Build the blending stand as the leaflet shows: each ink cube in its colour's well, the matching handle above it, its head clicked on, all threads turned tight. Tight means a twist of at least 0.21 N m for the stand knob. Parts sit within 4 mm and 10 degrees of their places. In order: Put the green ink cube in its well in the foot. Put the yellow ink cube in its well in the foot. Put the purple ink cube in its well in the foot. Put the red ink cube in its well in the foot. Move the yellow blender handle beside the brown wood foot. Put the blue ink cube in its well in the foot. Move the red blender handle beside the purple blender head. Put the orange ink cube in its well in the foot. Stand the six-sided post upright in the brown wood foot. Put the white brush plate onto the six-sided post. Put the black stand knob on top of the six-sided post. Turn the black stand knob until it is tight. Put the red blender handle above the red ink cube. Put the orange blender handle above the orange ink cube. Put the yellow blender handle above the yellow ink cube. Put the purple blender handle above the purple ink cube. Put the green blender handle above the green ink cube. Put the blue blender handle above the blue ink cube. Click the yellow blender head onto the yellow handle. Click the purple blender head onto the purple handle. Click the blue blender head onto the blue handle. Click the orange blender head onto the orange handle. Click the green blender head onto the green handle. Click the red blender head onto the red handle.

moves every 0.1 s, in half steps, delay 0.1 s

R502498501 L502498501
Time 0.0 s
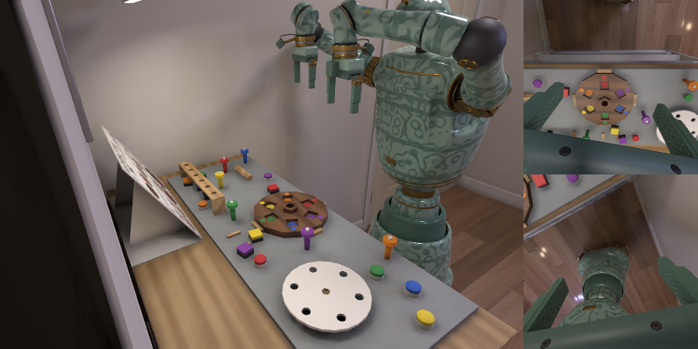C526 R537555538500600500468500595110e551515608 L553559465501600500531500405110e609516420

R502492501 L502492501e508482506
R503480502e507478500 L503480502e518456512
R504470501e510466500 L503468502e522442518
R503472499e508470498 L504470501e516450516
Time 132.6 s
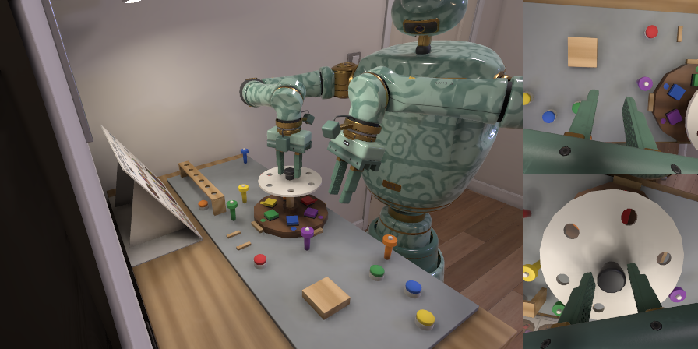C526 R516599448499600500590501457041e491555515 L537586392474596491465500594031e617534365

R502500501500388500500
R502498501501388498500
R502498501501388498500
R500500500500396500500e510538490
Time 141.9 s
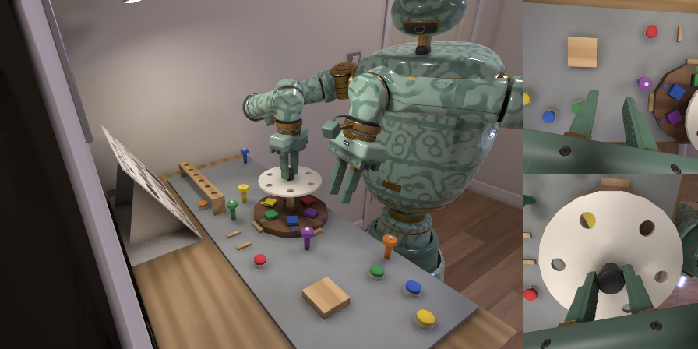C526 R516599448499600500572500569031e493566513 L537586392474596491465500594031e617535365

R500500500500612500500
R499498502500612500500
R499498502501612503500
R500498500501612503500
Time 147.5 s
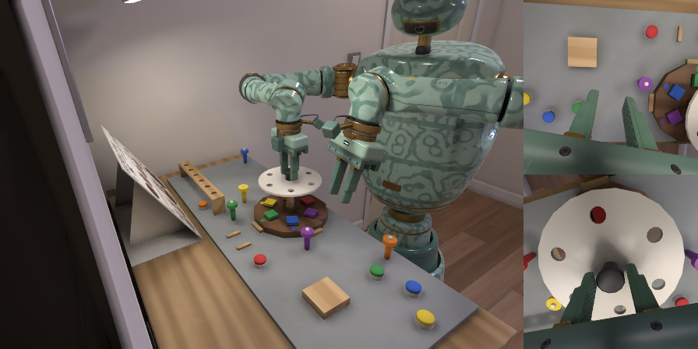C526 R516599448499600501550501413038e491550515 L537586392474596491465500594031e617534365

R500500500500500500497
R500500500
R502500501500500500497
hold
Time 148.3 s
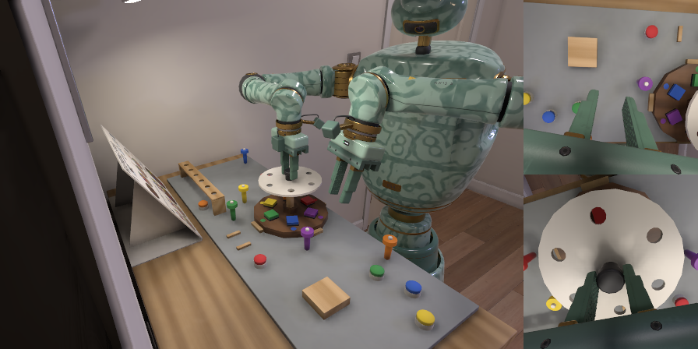C526 R516599448499600501547501412031e491550515 L537586392474596491465500594031e617534365

R500498500499600502500
R500498500499600502500
R500498500499600502500
R500498500499600502500
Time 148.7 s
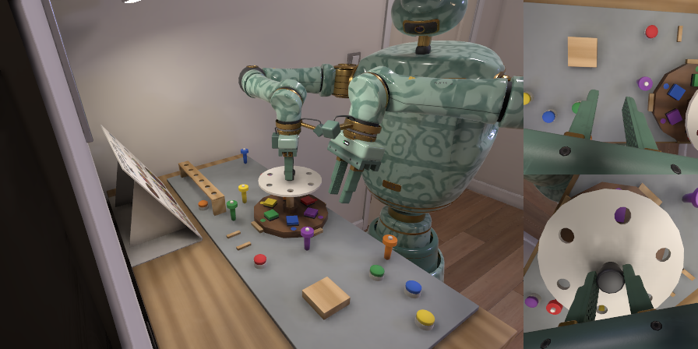C526 R516600448499600501477501403030e491545516 L537586392474596491465500594031e617534365

R500498500499600502500
R500498500498600503500
R498498499498600503500
R498498499498602503500
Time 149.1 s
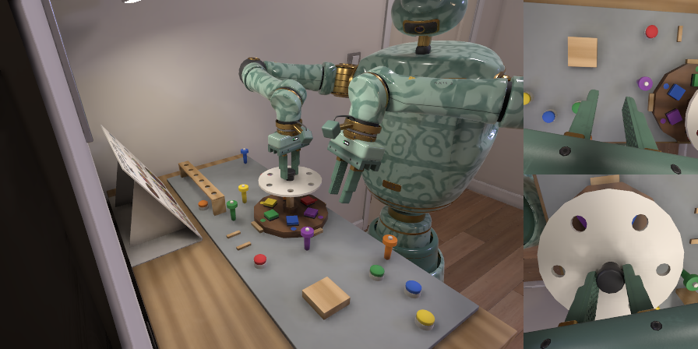C526 R516600448500600501417500444030e492539516 L537586392474596491465500594031e617534365

R498498499499602504500
R498498499501600503500
R498498499501600503500
R498498499499600504500
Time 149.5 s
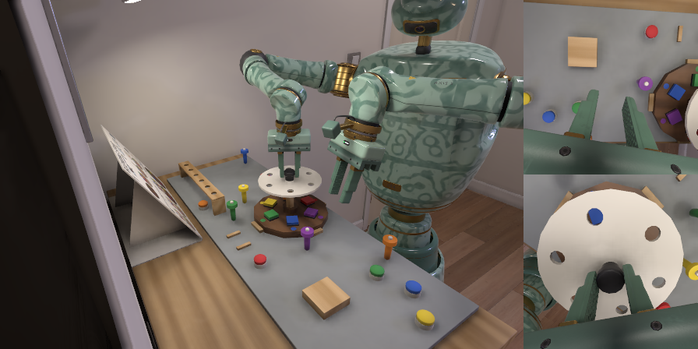C526 R516600448500600502401500515030e493533515 L537586392474596491465500594031e617534365

R497498501499600504500
R499498502499594504500
R499498502501560503500
hold
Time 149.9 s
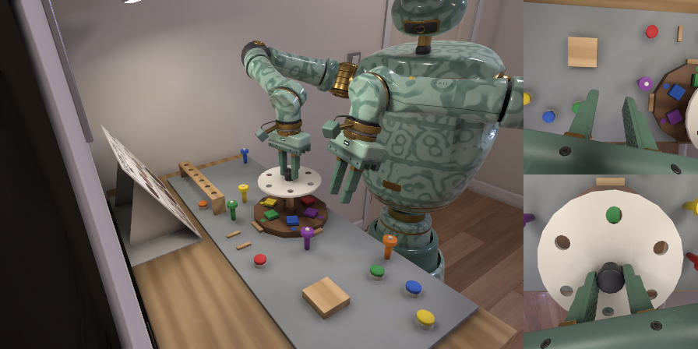C526 R516600448500600501433499574030e495527514 L537586392474596491465500594031e617534365

hold
hold
R500498500501534503500
R500498500501568503500
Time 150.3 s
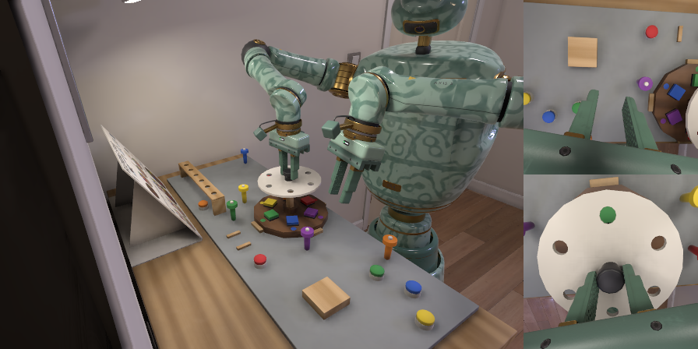C526 R516600448500600501438499578030e495526514 L537586392474596491465500594031e617534365

R499498502501580503500
R501498503501574503500
R501498503500548500500
R500498500
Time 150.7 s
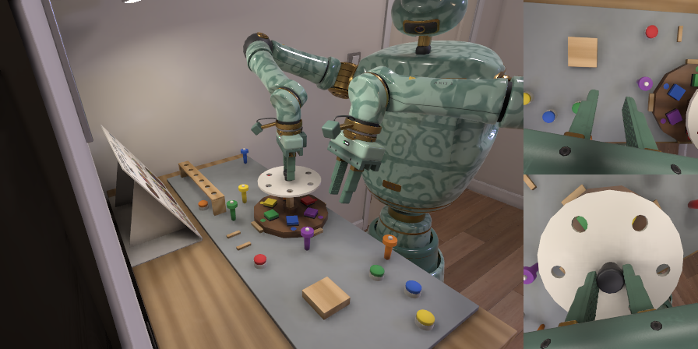C526 R516600448499600502487498599030e497521513 L537586392474596491465500594031e617534365

R500498500500504500500
hold
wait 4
R499496502
hold
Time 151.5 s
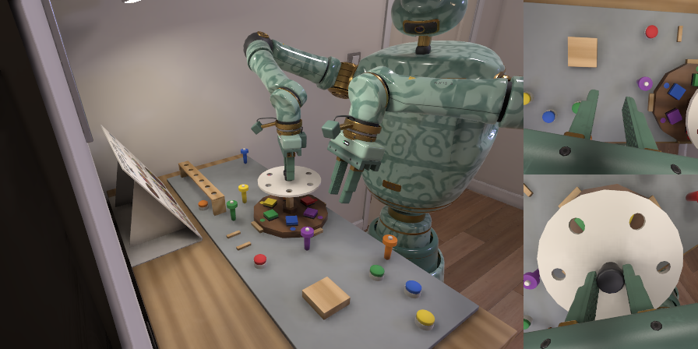C526 R516600448500600502490498600030e497520513 L537586392474596491465500594031e617534365

hold
hold
R500496500502512501492
R500496500502522501500
hold
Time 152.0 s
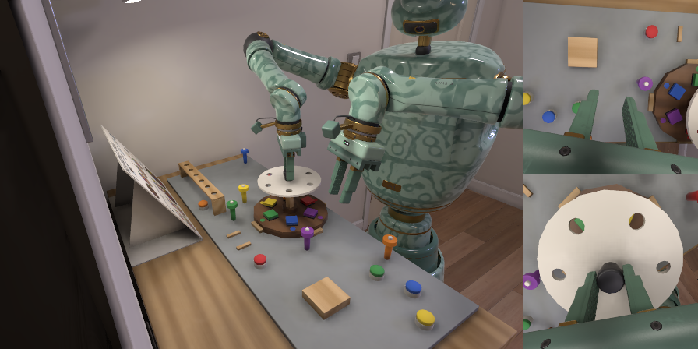C526 R516600448500600502493498600030e497520513 L537586392474596491465500594031e617534365

R500496500499508502500
hold
hold
hold
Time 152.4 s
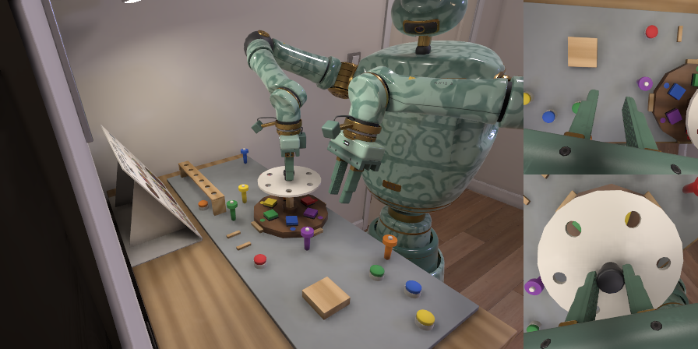C526 R516600448500600502500498600030e498519512 L537586392474596491465500594031e617534365

hold
R499496502500494500490
R499496502500486500500
R500496500502488501500
hold
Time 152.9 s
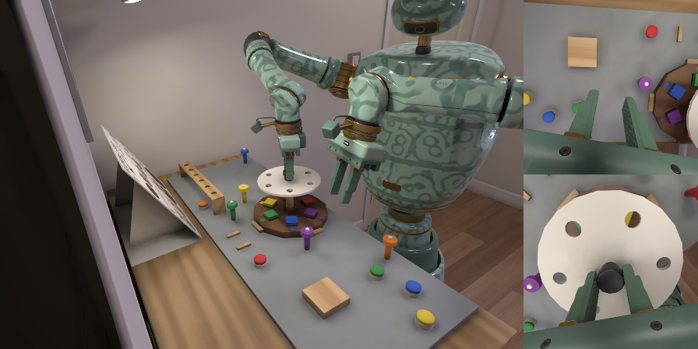C526 R516600448500600502494498600030e497520513 L537586392474596491465500594031e617534365

hold
R501498503499500502500
hold
hold
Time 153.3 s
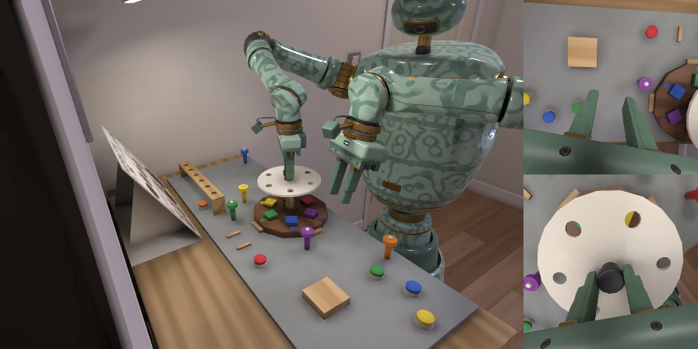C526 R516600448499600502493498600030e497520513 L537586392474596491465500594031e617534365

R500498500
hold
hold
R500498500500500500515
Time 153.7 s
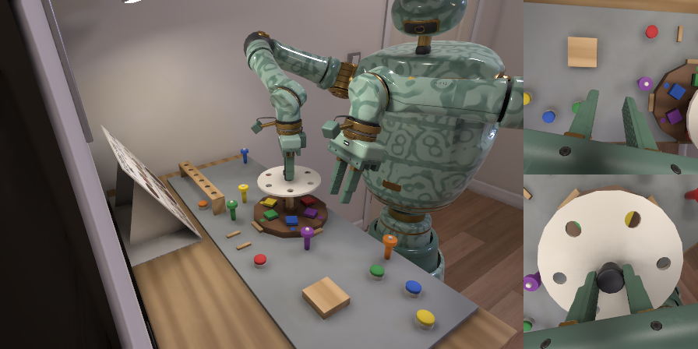C526 R516600448500600502493498600030e497520513 L537586392474596491465500594031e617535365

hold
hold
hold
R502496501 L504500501
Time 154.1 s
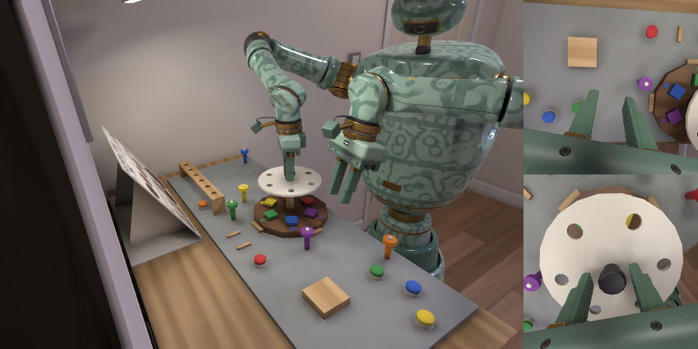C526 R516599448500600502493498600045e497520513 L537586392474596491465500594031e617534365

R501478503 L524500504
R499462509 L546500510500500500523
R488464535 L571498513
R473476564500500500509 L590500518500502500500
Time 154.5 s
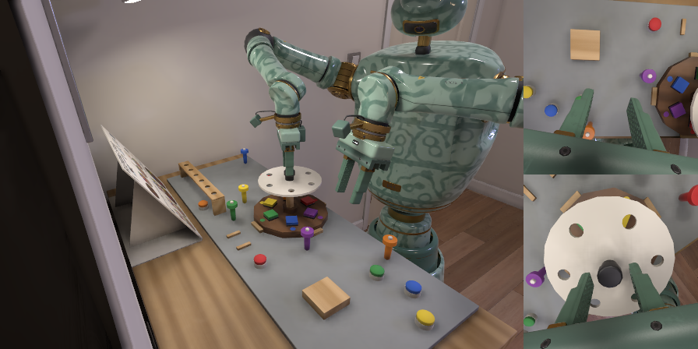C526 R515594449500600502493498600045e498518514 L543586393474596491465500594054e620534364

R463490582 L597504521e572490479
R462496588500500500500 L596514520500502500500e573494482
R462500590500502500500e498546605 L584540516
R463502589500502500500e502558606 L567566512501502498500
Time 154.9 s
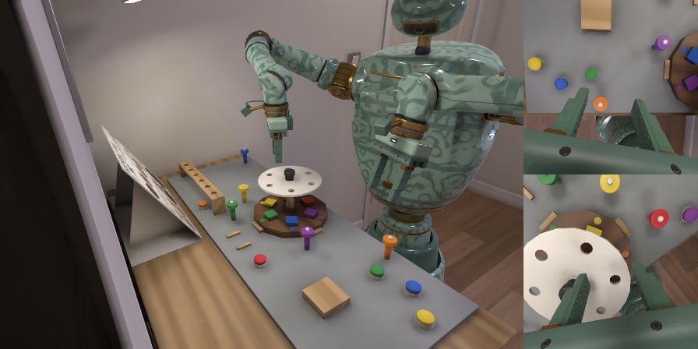C526 R508592466500600501493499600054e497520533 L563588396473596491467500594054e635533359

R463518586 L549586510499502497500
R467538577500500500500e513568584 L536588508499502497500
R474560560 L522576503
R482574541 L509556501
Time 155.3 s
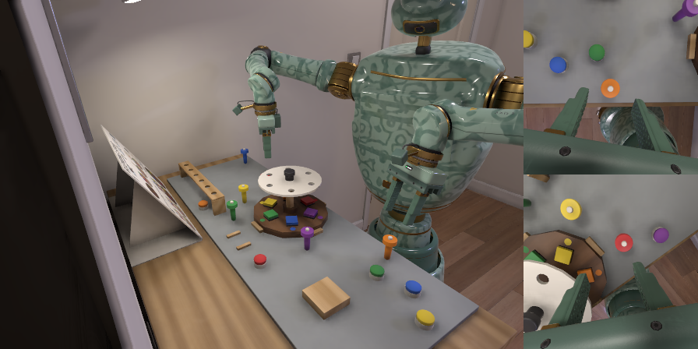C526 R500598483500600500494500600054e499533554 L573606398474596491468500595054e642542357

R490568525 L503530499
R495552514 L500510500
R498528506 L500500500
hold
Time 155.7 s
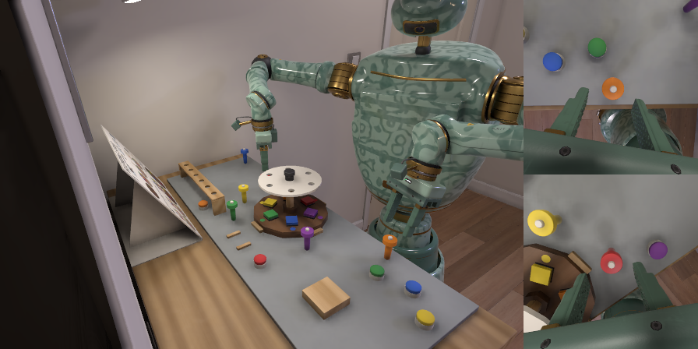C526 R498611488500600500494500600054e500541559 L573612398474596491468500595054e642548356

hold
R503498499
R503502499
R502516501
R502530501
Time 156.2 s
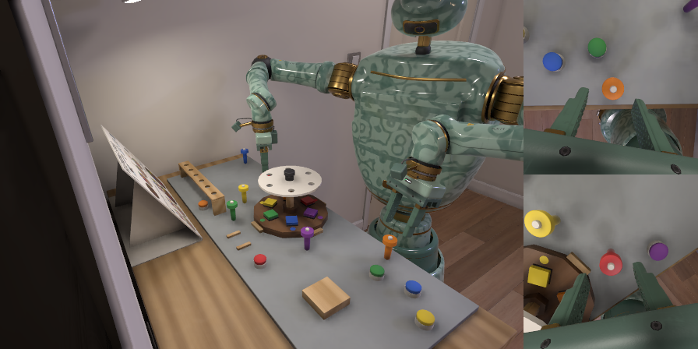C526 R498611488500600500494500600054e500542559 L573612398474596491468500595054e642548356

R502532501
R502528501
R500518500
R500512500
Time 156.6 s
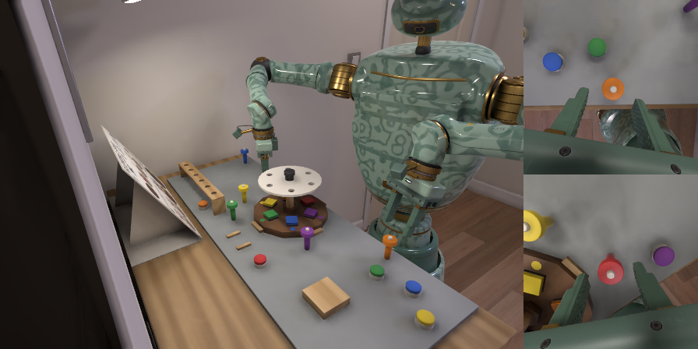C526 R498618488500600500494500600054e499544558 L573612398474596491468500595054e642548356

hold
hold
R502500501
R502500501498500499466
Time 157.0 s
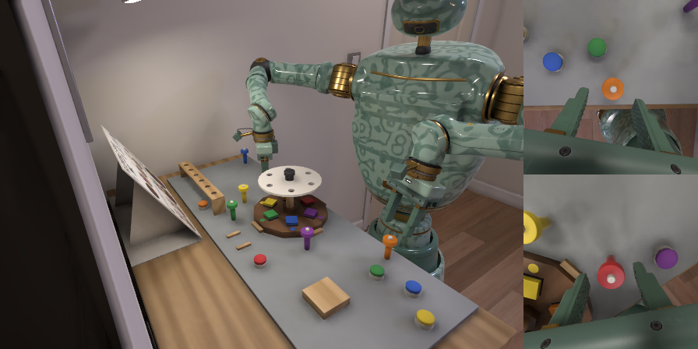C526 R498619487500600500494500600054e499544557 L573612398474596491468500595054e642548356

hold
hold
hold
R501486498
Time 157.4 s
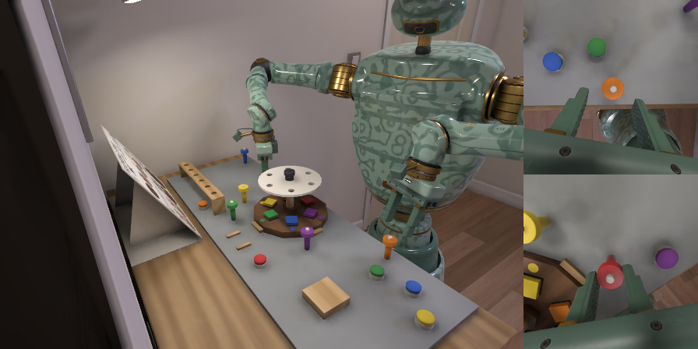C526 R498619488500600499494501600030e499544558 L573612398474596491468500595054e642548356

R504466498
R507442493
R515422486
R521410480
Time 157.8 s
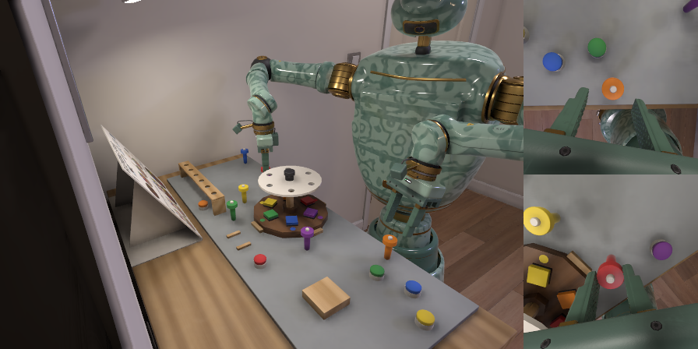C526 R499611487500600499494501600030e499543558 L573612398474596491468500595054e642548356

R523404477
R528406473
R533410467
R544428457
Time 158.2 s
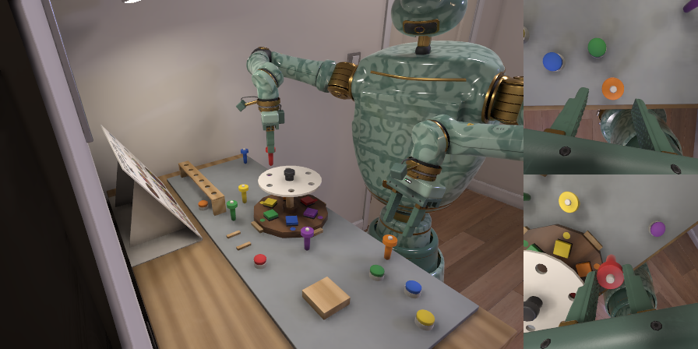C526 R505591481500600499494501600030e499534555 L573612398474596491468500595054e642548356

R557454445
R567476434
R570490429
R569498431
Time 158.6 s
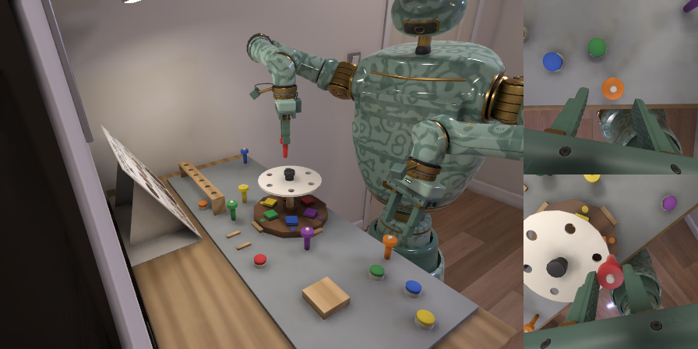C526 R517582469500600500494500600030e498522541 L573612398474596491468500595054e642548356

R566500436
R554508450
R534520468
R517522482
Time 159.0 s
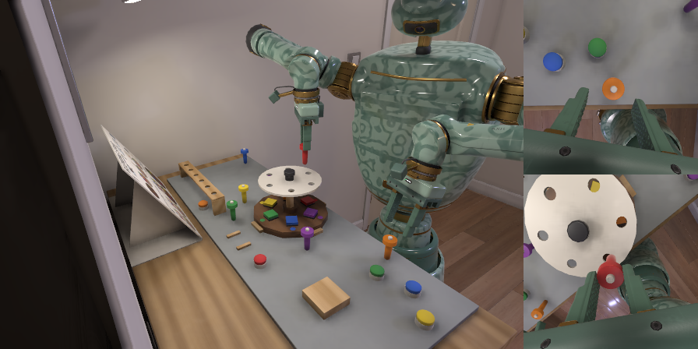C526 R529583457500600501494499600030e499515523 L573612398474596491468500595054e642548356

R506512495
hold
hold
hold
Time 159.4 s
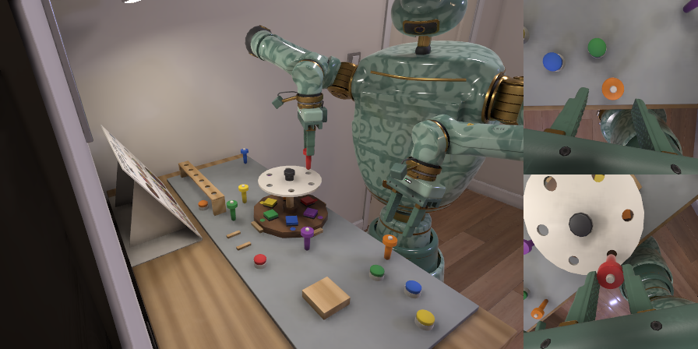C526 R531586456500600500494500600030e498516520 L573612398474596491468500595054e642548356

R499514502
R499528502 L500502500
R501538503 L496516502
R499544504 L491530503
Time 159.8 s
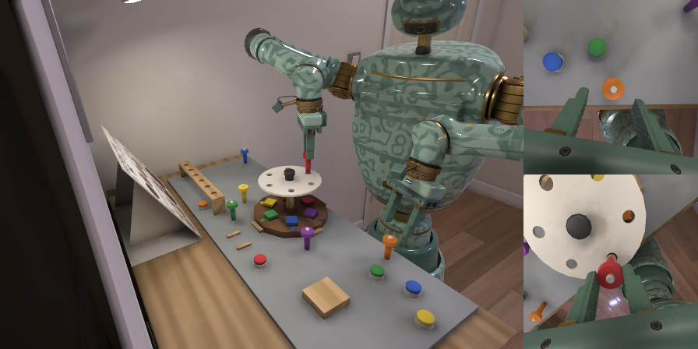C526 R530589456500600500494500600030e498518519 L573612398474596491468500595054e642548356

R499548504 L487534501
R501546503 L489530498
R501536503 L495522497
R501522503 L498514499
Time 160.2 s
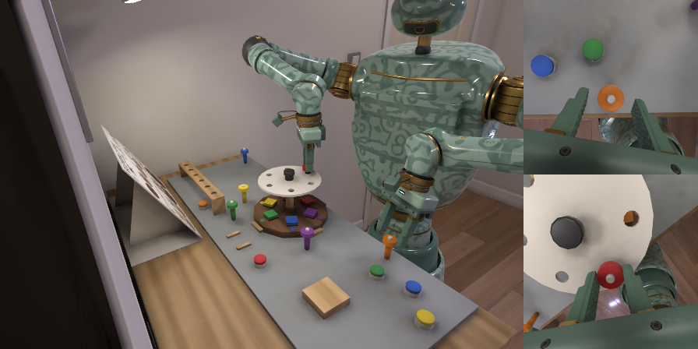C526 R530599457500600500494500600030e496523517 L571619398474596491468500595054e639552356

R502508501
R502502501
hold
R500500500500500500516 L500500500500500500466
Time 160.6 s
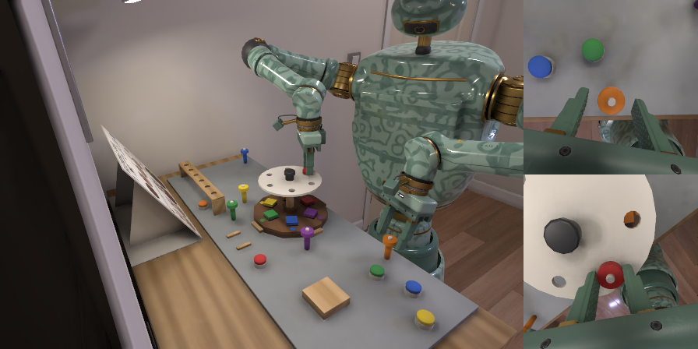C526 R530601457500600500494500600030e495525517 L570620398474596491468500595054e639553357

hold
hold
hold
R502496501 L502496501
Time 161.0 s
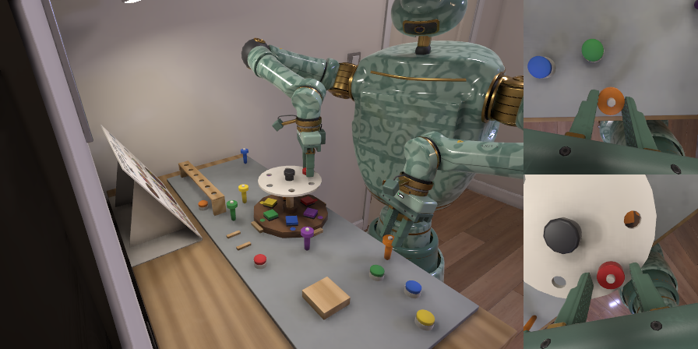C526 R530601457500600500494500600046e495525517 L570620398474596491468500595030e639554357

R500476500 L501476503
R496456502500500500508 L497450508500502500500
R478444507500498500500 L490424515500508500500
R455446513500494500500 L483408525500512500500
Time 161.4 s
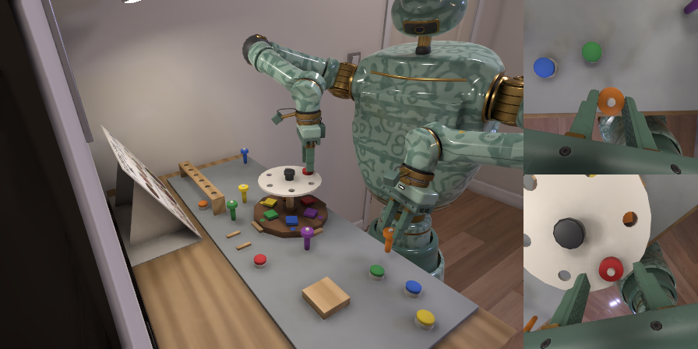C526 R529595457500600500493500600054e496522518 L570613399474596492469500595030e639550357

R428464516500490500500 L477402530501514498500
R412488522500488500500 L473404535499516497500
R404500524502486501500 L464412546499520497500
R401502524502486501500 L454424556500522500500
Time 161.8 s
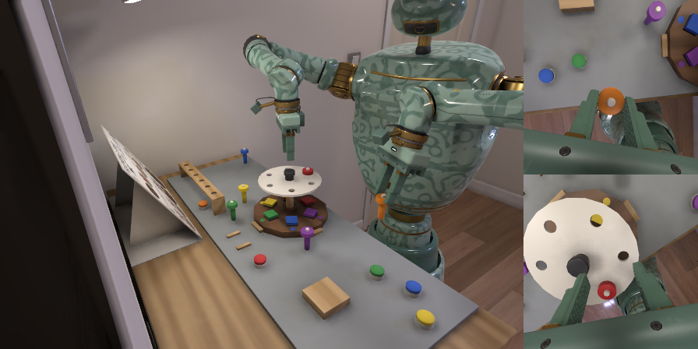C526 R514589461501600499486501599054e496523529 L565593405474596494480500598030e634537359

R401502524501486503500 L445448569500528500500
R404506524501488503500 L438468579500532500500
R410528521501488503500 L433484583502532501500
R422550519500488500500 L432494584502532501500
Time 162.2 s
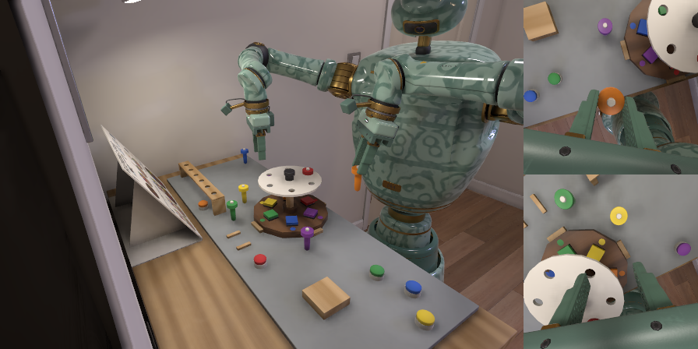C526 R493590465500600500476500597054e495529537 L553583421474597499501501600030e618529366

R441572515500490500500 L432500584502532501500
R460580512501492503500 L432500584501530503500
R477574506 L431500586501530503500
R489556502499498502500 L432500584502528501500
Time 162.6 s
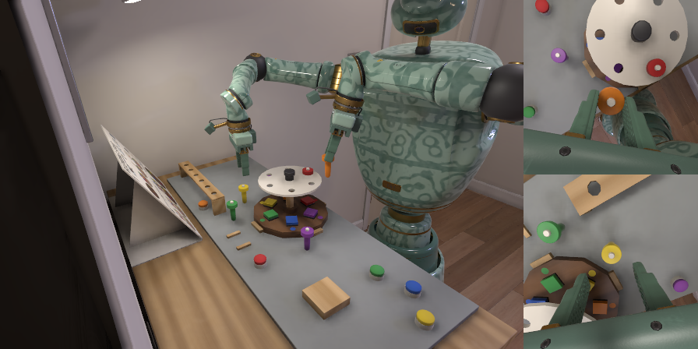C526 R481605468500600500470500595054e493538539 L538583439475597506524500597030e600531378

R497530501 L433500583502522501500
R502510501 L432502582502518504500
L435500577501514506500
L442502570499512504500
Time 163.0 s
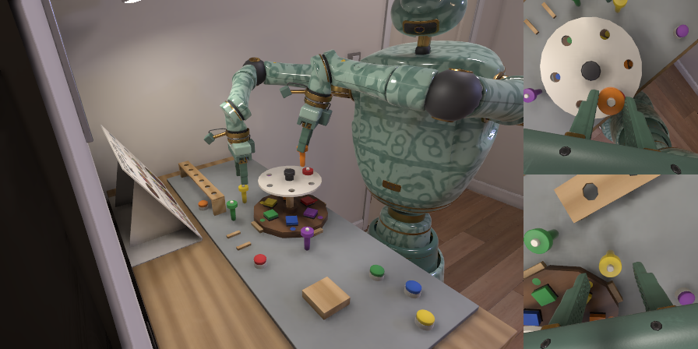C526 R480611468500600500469500595054e493541538 L524583457476596511539499592030e586535394

R501498498 L458514551501508503500
L475524529501506503500
L489518509
L497508501
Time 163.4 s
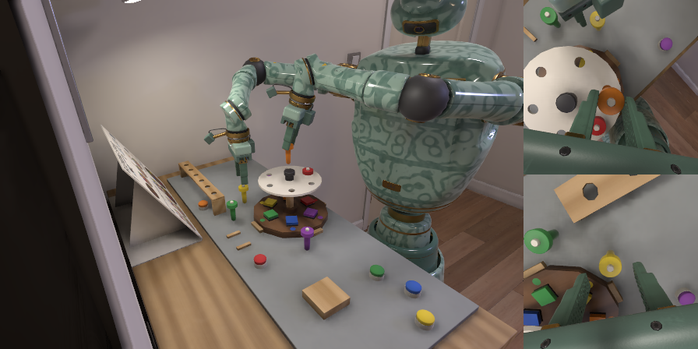C526 R480611468500600500469500595054e493541538 L516586466475596512545500589030e579539406

hold
hold
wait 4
L501500498
hold
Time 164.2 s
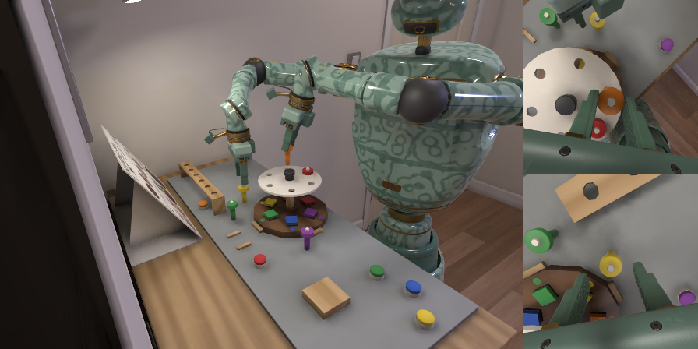C526 R480611468500600500469500595054e493541538 L516587466475596512545500589030e579539406

hold
hold
L500512500
R502502501 L500526500e498512499
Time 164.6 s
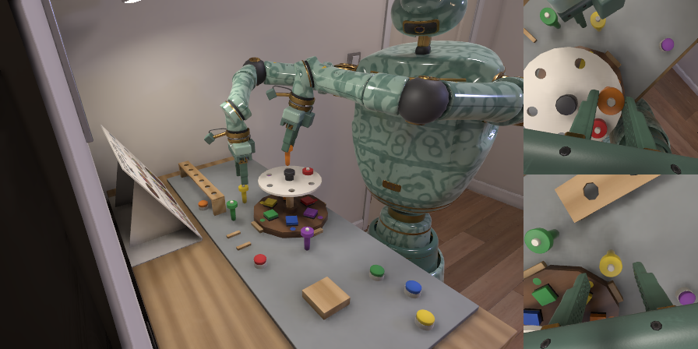C526 R480611468500600500469500595054e493541538 L516587466475596512545500589030e579540406

R502516501 L502538501e499516497
R503528499 L502542501
R503532499 L502546501
R502530501 L503546499
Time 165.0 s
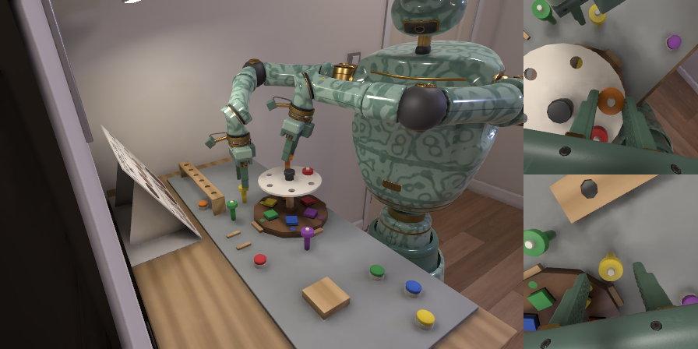C526 R481615468500600500469500595054e492543538 L516595466475596512545500589030e578543405

R502522501 L501534498
R502512501 L501520498
R502504501 L500508500
L502502501
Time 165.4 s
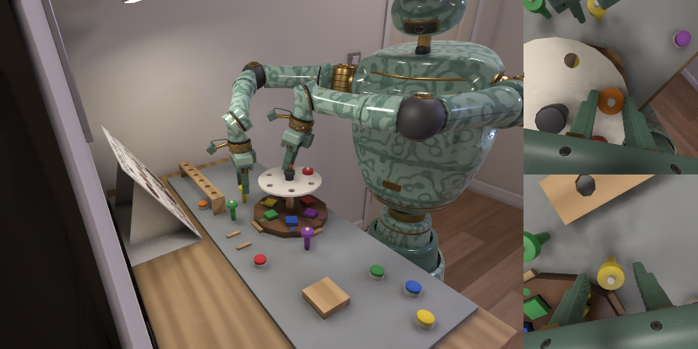C526 R481619468500600500469500595054e492545537 L516602466475596512545500589030e578548405

hold
R500500500500500500466 L502498501500500500516
hold
hold
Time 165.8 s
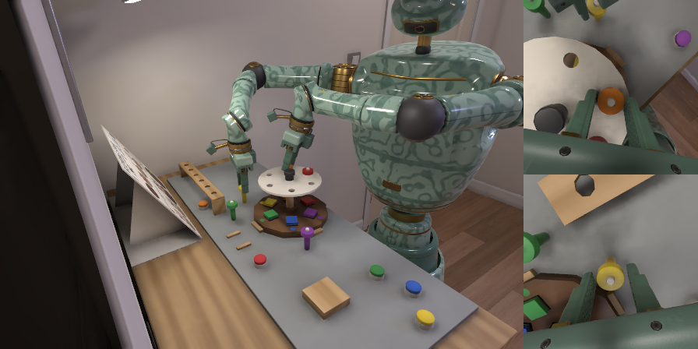C526 R481620468500600500469500595031e492545537 L516602466475596512545500589046e578548405

hold
L503496499
L504476498
R503494499 L507454493500498500508
R503474499 L510442471499496497500
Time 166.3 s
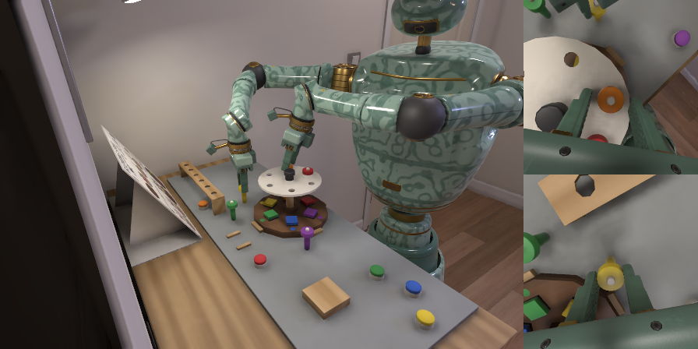C526 R481620468500600500469500595030e492545537 L516600466475596512545500589046e578547405

R506448499 L512446443499492494500
R512422494 L513466417499490494500
R517406490 L516488402499488494500
R521396488 L519500394497488493500
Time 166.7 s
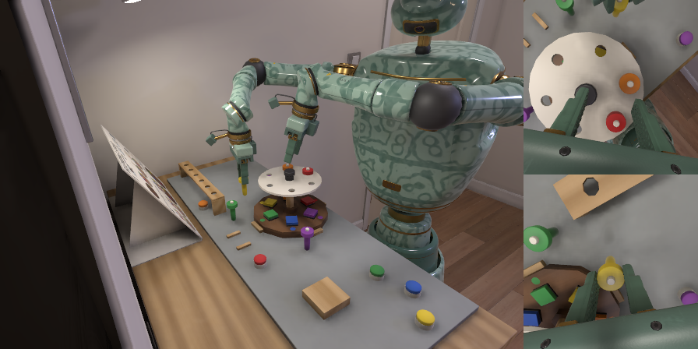C526 R482610468500600499469501595030e493541538 L518590454477597511540500592054e582541397

R522394486 L519500392496486492500
R532402481 L518500393498486492500
R547418474e510444475 L518502396498486492500e540494452
R564452464 L517520400497488493500
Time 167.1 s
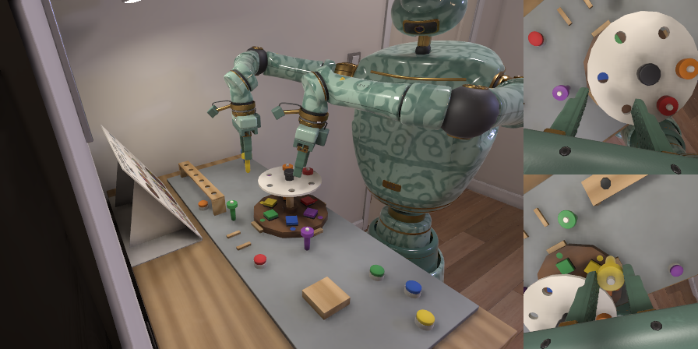C526 R487588465500600499469500595030e494531537 L522590432481598507531499595054e591541385

R572484459 L513540410497488493500
R558510469 L512568430497490493500
R534522482 L507582451498492496500
R515518493 L504576473497494498500
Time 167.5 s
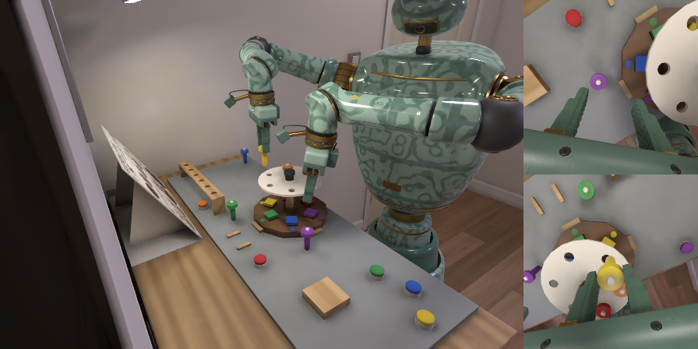C526 R500583457499600500469499595030e495524530 L525599413486599505523499597054e597545377

L499558487
R502500501 L499532497
L500510500
hold
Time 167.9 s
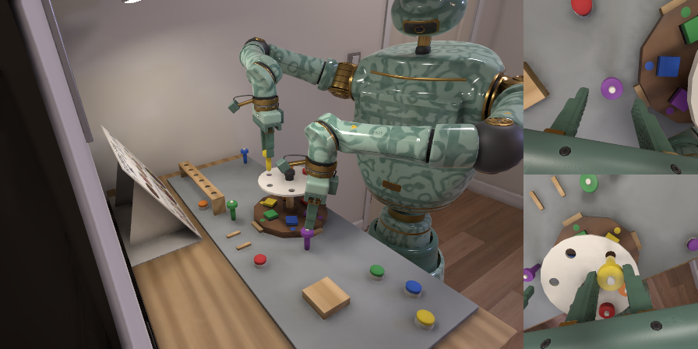C526 R502586456500600500469500595030e495525528 L525612409487599503520500598054e598553376

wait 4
L502498501
hold
hold
R500512500
R500526500 L499500502
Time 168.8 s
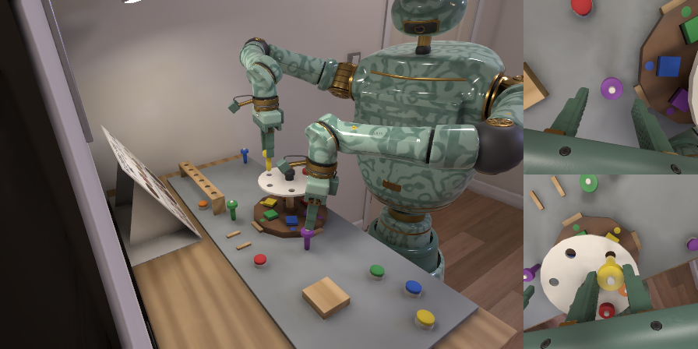C526 R502586456500600500469500595030e495525528 L525612409486599503520500598054e598553376

R502538501 L498514503
R502544501 L497530505
R502546501 L496536502
R500546500 L496534502
